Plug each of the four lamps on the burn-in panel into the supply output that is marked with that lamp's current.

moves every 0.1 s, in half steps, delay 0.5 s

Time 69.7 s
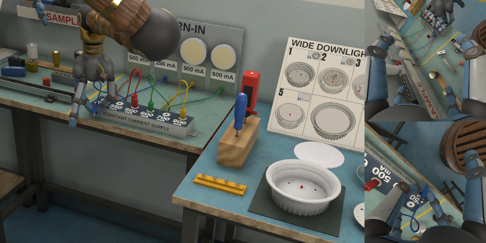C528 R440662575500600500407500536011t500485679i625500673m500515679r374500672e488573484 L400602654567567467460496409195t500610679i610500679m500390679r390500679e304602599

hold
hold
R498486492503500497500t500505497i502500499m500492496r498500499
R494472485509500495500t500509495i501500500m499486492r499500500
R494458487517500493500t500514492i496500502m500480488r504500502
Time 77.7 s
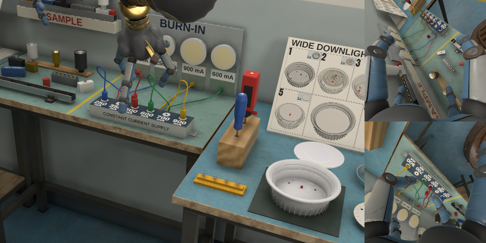C528 R481626553512594531407500537070t500455679i645500658m500544679r356500660e501537433 L401602654567567467460496409195t500610679i610500679m500390679r390500679e304602599

hold
Rr497500497
hold
hold
Rr497500497
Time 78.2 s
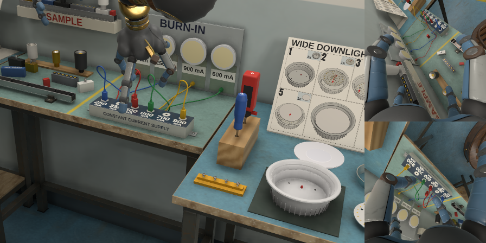C528 R481626553512594531407500537070t500455679i645500658m500544679r358500661e501537433 L401602654567567467460496409195t500610679i610500679m500390679r390500679e304602599

hold
Rr497500497
Rr497500497
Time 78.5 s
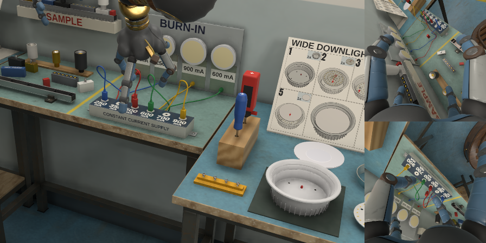C528 R481626553512594531407500537070t500455679i645500658m500544679r358500661e501537433 L401602654567567467460496409195t500610679i610500679m500390679r390500679e304602599

Rr497500497
Rr497500497
hold
hold
hold
hold
Rr494500495
hold
hold
Rr495500496
Rr495500496
Rr495500496
Rr496500496
done
